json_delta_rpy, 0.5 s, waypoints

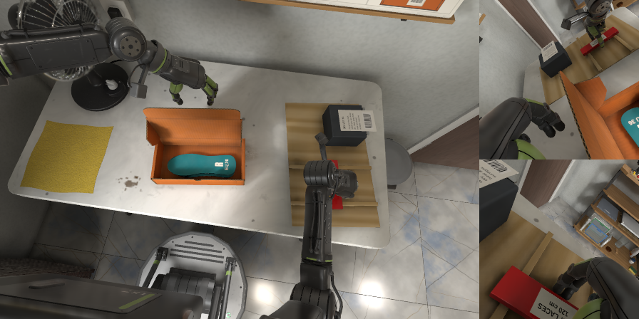R 425 -457 28, 8 2 -100, 13 -99 -1, 53, tips 15 13 125, 23 80 125, 6 81 125, -10 40 66, -21 39 59. L 539 -23 228, 0 1 -100, -23 97 1, 62, tips 15 -8 124, 24 -86 125, 6 -86 126, -10 -40 66, -21 -40 60. Base. Camera 173 -187 809, 35 4 -94, 14 -99 1

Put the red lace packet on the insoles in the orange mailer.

{"right": {"position": {"x": -0.1, "y": -0.1, "z": 0.3}, "grip": 0.26, "thumb": {"thumb_x": 0.3, "thumb_y": 12.5, "thumb_z": -0.7}, "index": {"index_x": 0.0, "index_y": -7.8, "index_z": 0.1}, "middle": {"middle_x": 0.1, "middle_y": -6.4, "middle_z": -0.6}, "ring": {"ring_x": 0.1, "ring_y": -0.1, "ring_z": -0.6}, "little": {"little_x": 0.9, "little_y": 0.0, "little_z": 0.0}}, "left": {"position": {"x": -0.2, "y": 0.1, "z": 0.1}, "rotation": {"roll": 0.0, "pitch": 0.0, "yaw": 0.1}, "index": {"index_x": 0.0, "index_y": -0.2, "index_z": 0.0}, "middle": {"middle_x": 0.0, "middle_y": -0.4, "middle_z": 0.0}, "ring": {"ring_x": 0.0, "ring_y": -0.1, "ring_z": -0.6}, "little": {"little_x": -0.2, "little_y": 0.0, "little_z": -0.3}}}
